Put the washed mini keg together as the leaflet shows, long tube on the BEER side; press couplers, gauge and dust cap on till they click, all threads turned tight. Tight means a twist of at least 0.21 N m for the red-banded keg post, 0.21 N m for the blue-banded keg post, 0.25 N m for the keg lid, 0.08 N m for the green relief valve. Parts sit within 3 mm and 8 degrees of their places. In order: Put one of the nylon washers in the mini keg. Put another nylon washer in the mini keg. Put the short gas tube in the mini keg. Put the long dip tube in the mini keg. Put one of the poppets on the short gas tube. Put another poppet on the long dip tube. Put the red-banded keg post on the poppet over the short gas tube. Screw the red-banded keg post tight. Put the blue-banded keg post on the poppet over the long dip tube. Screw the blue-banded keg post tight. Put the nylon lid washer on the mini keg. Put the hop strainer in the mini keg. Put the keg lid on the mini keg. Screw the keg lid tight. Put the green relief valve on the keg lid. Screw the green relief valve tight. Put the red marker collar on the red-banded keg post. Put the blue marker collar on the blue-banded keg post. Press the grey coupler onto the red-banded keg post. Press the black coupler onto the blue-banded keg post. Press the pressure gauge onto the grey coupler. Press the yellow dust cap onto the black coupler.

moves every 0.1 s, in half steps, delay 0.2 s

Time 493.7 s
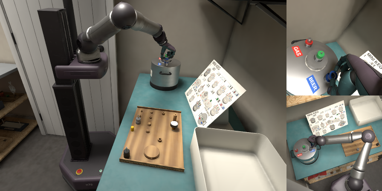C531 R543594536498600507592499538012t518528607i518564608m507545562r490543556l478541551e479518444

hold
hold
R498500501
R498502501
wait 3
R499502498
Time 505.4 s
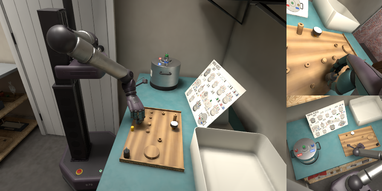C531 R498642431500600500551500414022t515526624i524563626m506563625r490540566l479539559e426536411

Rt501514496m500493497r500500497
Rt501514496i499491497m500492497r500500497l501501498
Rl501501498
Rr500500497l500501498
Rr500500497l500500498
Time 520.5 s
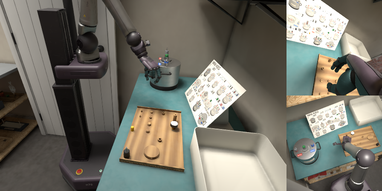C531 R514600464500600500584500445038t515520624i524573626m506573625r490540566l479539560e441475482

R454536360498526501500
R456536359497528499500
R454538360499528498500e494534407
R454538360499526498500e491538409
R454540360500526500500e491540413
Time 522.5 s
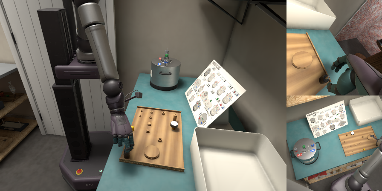C531 R486630375500600500539500408038t515520624i524573626m506573625r490540566l479539560e445502433

hold
R500498504
R501498506
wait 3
R501516502
R501532502e489528472
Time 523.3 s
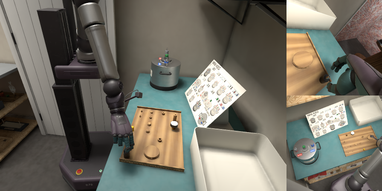C531 R487630376500600500539500408038t515520624i524573626m506573625r490540566l479539560e445502433

R501550502
R501554502
R501550502
R499540503
R499526503
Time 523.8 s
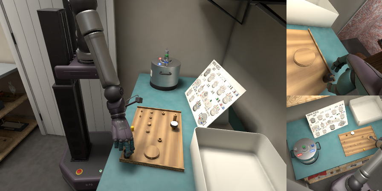C531 R487638376500600500539500408038t515520624i524573626m506573625r490540566l479539560e444507429

hold
hold
Rt500505500i500494500m500496500
hold
Rt500505500i500494500m500496500
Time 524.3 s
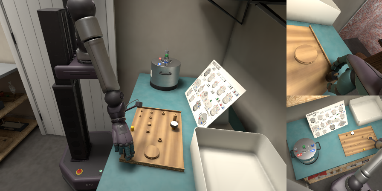C531 R487642376500600500539500408038t515521624i524573626m506573625r490540566l479539560e443512425

Rt500504500i500494500m500496500
Rt500504500i500494500m500496500
Rt500504500i500494500m500496500
Rt500504500i500494500m500496500
Rt500499500i499499499m500496500
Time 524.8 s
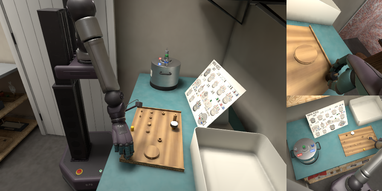C531 R487642376500600500539500408022t515527624i524563626m506566625r490540566l479539560e443512425

Ri499500499m500495500
Rm500498500
Rt501509498i500494499r500500499l500500499
Rt501515496i499492498m500498498r500500497l500500497
Rt501513497l501500497
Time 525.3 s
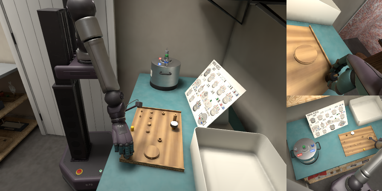C531 R487642376500600500539500408021t515526625i524562625m506562625r490540566l479539560e443512425

Rt501513497i499492498m500496498r500500497
Rt502512497i499492498r500500497l501501497
Rt502513497r500500497
Rm500495498r500500497l500500498
Rt503513497r500500497l500500498
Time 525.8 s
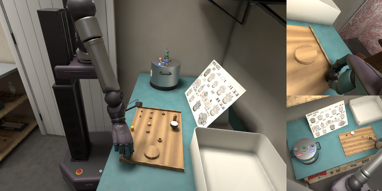C531 R487642376500600500539500408018t514529624i525561626m506563625r490540562l479539556e443512425

Ri498491497l500500498
Rt501507499i499496499m500497499r500500499l500500499
Rt499500500i500499500m499500500r500500502l500500501
Rt500498500i500502500m500502500r500500502
Rt500496500i500504500m500505500
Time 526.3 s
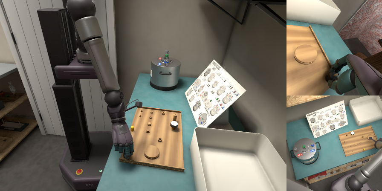C531 R487642376500600500539500408019t514528625i524561626m507563625r491540559l479539553e443512425

Rt501494499i500511499m500508500r500500502l500500502
Ri499510499m500506500l500500503
Rt501498500i499506500r500500502l500500504
Rr500500502
R498498501t500501500i500499500
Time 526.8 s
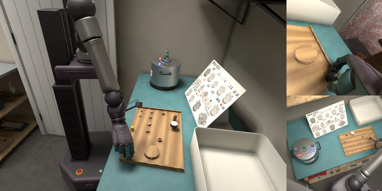C531 R487642376500600500539500408034t514522624i524571625m506570625r491540562l479539556e443512425

R496498502t500501500r499500502l500500501
R496498500t500505500i500494500m500496500r499501503l500500501
Ri500495500
Rt500504500i500495500m500496500
Rt500504500i500495500m500496500
Rt500504500i500495500m500496500
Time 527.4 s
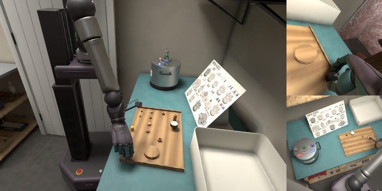C531 R487642376500600500539500408027t515525624i524567625m506568625r490540566l478539559e443512425

Rt500504500i500495500m500496500
Rt500499500i500500499m500496500
Rm500495500
Rt501506499i499496499m500499500r500500499
Rt501513497i499493499m500498499r500500497l501500498
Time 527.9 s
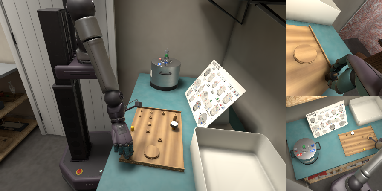C531 R487642376500600500539500408021t515527625i524563626m506563625r490540566l478539559e443512425

Ri499494499
Rt501512497i499494499m500497498r500500497l501500497
Rt501512497i499493498m500496498r500500497
Rl501500498
Rr500500497l500500498
